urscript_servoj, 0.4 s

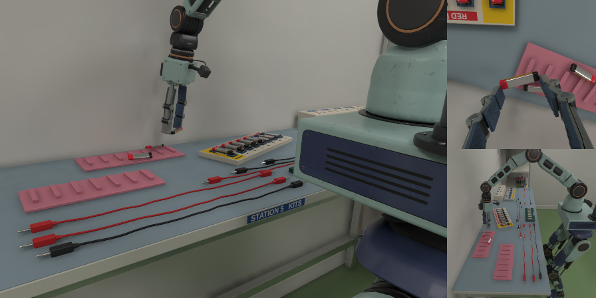R joints 5 52 10 77 -5 44 -31, 663 39 83, 13 8 -99, -59 81 -1, 61. Torso joints 398. Base. Camera -188 500 284, 77 -58 -27, -60 -80 4
servoj([0.0793, 0.9052, 0.1755, 1.3429, -0.0879, 0.7740, -0.5477])
rq_move(142)
set_torso([0.398])
set_base([0.000, 0.000, 0.0000])

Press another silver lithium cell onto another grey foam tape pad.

servoj([0.3610, 0.9394, 0.3395, 1.3024, -0.1755, 0.9075, -1.1837])
rq_move(150)
set_base([0.000, 0.000, -0.0001])
